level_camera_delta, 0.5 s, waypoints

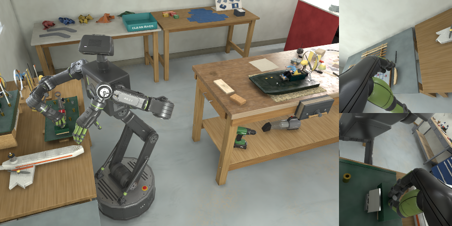R -678 1135 1296, 4 100 1, 99 -4 -15, 3, tips 15 36 124, 24 52 125, 5 56 125, -10 42 56, -22 41 51. L -362 844 910, 0 100 0, 74 0 67, 96, tips 15 12 123, 21 -106 124, 4 -106 125, -13 -107 122, -28 -104 102. Base. Camera 1231, 1 62 78, 100 -1 0

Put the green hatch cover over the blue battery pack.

R501506500503501499497t499517494i498492497m500487493r500500500l501499501 L500500500 B500500500
